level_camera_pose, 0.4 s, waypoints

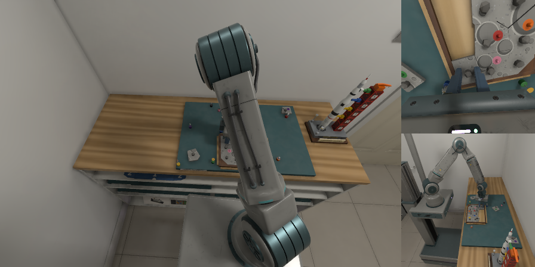R 129 709 468, 0 100 0, -21 0 -98, 24. Base. Camera 755, 0 82 57, 100 0 0
R532677367500600500479500402024 B500500500

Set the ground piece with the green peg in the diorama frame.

R532676367
